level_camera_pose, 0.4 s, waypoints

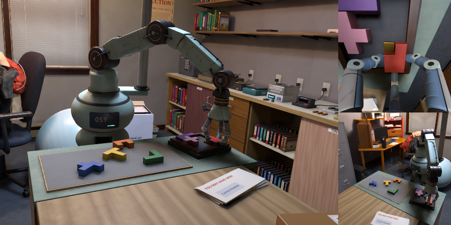R 223 393 1162, -2 100 1, 99 2 14, 49, tips 0 -35 147, 30 18 147, -25 15 146. Base. Camera 438, 2 24 97, 100 -6 0
R556598541498600501599502514049t500500500i500500500m500500500 B500500500

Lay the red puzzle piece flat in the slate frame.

R556598541498600501599502514064t500493500i506503500m492505500
